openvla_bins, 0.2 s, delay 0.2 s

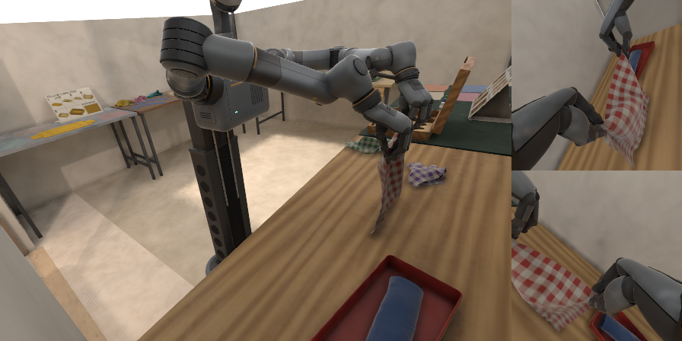R 337 -46 639, 16 83 53, 85 16 -51, 0, tips 17 41 123, 24 51 125, 6 48 125, -13 48 121. L 469 -137 785, 11 87 47, -18 -45 87, 0, tips 15 -40 123, 24 -51 125, 6 -52 125, -13 -48 121. Base. Camera 1379, -11 -88 -47

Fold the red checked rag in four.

128 123 126 128 130 129 0 128 128 128 128 128 128 128 128 128 128 128 128 129 122 128 128 130 129 1 128 128 128 128 128 128 128 128 128 128 128 128 128 128 128
